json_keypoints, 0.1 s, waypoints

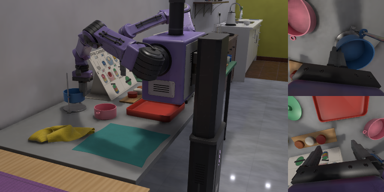R 392 -244 185, 0 0 -100, 0 100 0, 94. L 558 -61 87, 0 0 -100, 98 19 0, 4. Base. Camera -354 1262 577, 38 -88 -30, -92 -40 1
{"right": {"points": [391.8, -244.2, 304.6, 391.8, -301.2, 184.6, 391.8, -187.2, 184.6]}, "left": {"points": [558.0, -61.1, 207.2, 569.3, -59.0, 87.1, 546.0, -63.5, 87.2]}, "base": [0.0, 0.0, 0.000]}

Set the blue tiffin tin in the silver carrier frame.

{"right": {"points": [391.7, -244.1, 304.6, 391.7, -301.1, 184.6, 391.7, -187.1, 184.6]}, "left": {"points": [556.4, -60.3, 186.0, 567.0, -58.7, 66.1, 547.3, -62.4, 66.0]}, "base": [0.4, 0.0, 0.000]}
